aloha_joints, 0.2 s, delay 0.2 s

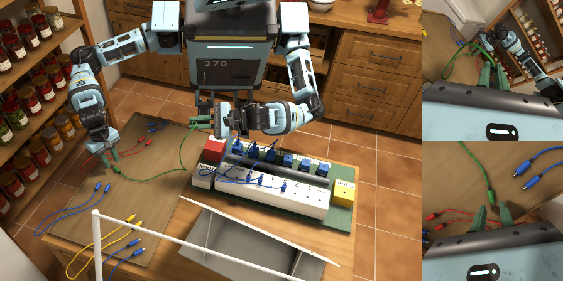R joints 89 70 -67 94 -94 80 -26, 512 -436 46, 12 13 -98, 74 -67 0, 29. L joints 87 11 -50 84 -73 56 -10, 521 -127 255, -11 -97 -21, -82 -3 57, 13. Torso joints 420. Base. Camera 1310 -75 1023, -68 0 -73, 0 100 1
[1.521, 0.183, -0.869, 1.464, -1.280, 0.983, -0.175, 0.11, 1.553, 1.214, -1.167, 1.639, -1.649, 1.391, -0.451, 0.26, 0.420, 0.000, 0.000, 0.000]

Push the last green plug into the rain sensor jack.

[1.521, 0.183, -0.868, 1.463, -1.279, 0.984, -0.176, 0.00, 1.509, 1.189, -1.183, 1.616, -1.678, 1.332, -0.453, 0.26, 0.420, 0.000, 0.000, 0.000]
